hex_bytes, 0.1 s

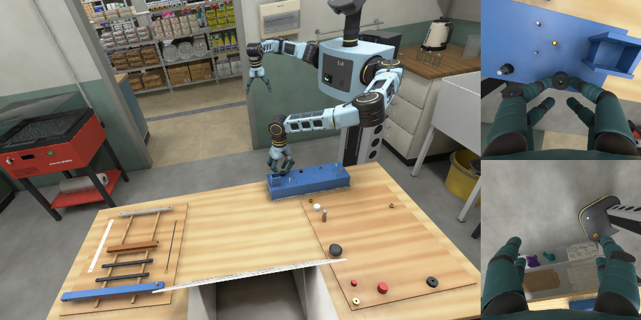R 31 531 1366, 0 100 0, 99 0 -12, 112, tips 19 -66 131, 19 66 131, -19 66 131, -19 -66 131. L 80 689 821, 0 100 0, -95 0 -30, 21, tips 19 18 131, 19 -19 131, -19 -17 131, -19 17 131. Base. Camera 770, -9 60 80, 99 14 0

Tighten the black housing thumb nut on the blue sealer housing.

8008008008008008000008008008008008008008008008008008008008077D38027FD7ECADDF7E8037E97FF8008297F48008267F18007DB7F1800800800
